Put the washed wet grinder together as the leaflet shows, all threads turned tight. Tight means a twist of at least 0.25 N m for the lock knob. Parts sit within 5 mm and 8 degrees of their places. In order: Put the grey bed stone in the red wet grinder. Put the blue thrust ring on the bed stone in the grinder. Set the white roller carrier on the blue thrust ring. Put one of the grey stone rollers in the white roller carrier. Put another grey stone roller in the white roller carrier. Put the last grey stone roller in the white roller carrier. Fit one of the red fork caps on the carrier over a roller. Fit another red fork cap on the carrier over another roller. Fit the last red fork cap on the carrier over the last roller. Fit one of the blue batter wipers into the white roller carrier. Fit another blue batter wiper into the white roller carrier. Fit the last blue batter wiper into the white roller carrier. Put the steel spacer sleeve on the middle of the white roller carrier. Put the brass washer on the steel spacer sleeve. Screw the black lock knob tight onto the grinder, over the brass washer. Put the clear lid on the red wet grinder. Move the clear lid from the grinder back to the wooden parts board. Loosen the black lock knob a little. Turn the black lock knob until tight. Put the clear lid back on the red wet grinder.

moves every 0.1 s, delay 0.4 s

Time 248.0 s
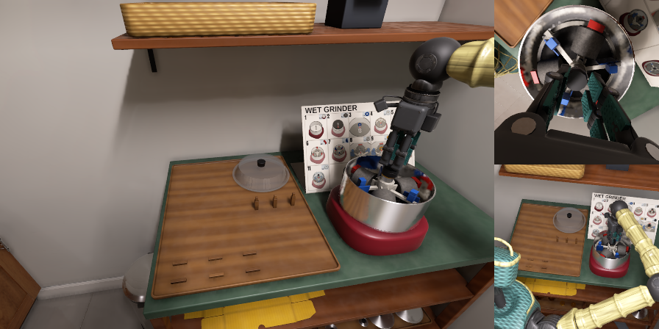C534 R592582376499600500576501565036e655517274 E508534

R499513500500502499500
R499518500
R499515500501501499500
R499508499
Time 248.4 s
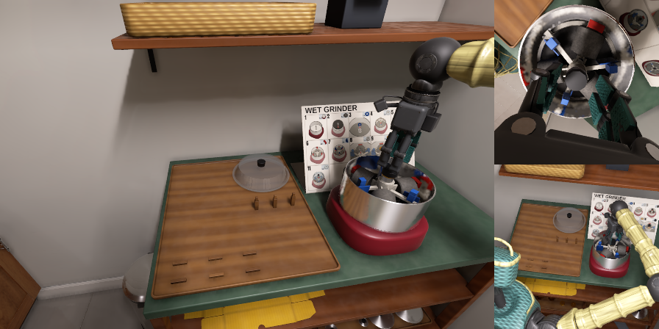C534 R592583376499600500576501565053e655517274 E508534

R500502499500500500500
R500500500
hold
hold
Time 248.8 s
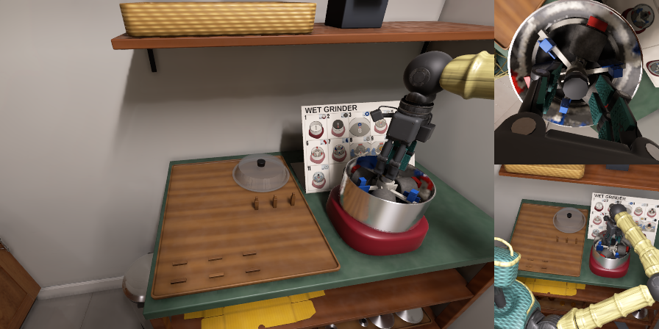C534 R592589376500600500577500564053e655518274 E508534

R499499499500500500460
R499500500500500500460e502503500
R499500500500500500460e502504501
R500500500500500500463
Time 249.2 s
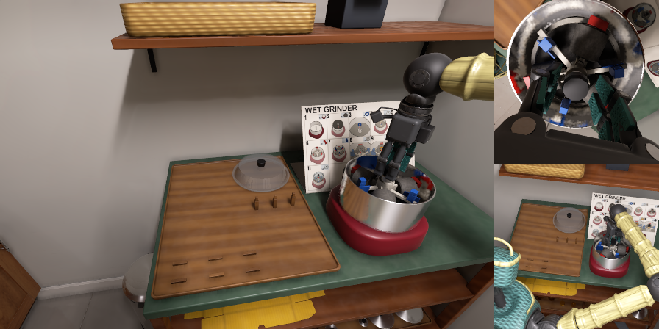C534 R592589376500600500577500564053e655518275 E508534

hold
hold
hold
hold
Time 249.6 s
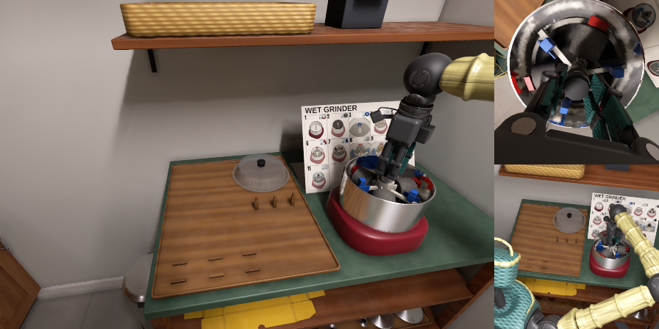C534 R592589376500600500577500564036e655519275 E508534

R500500500500508500500
R500500500500519500500
R499500500500533500500e495491499
R499500500500545500500
R499500500500551500500e492485497
R499500500500551500500
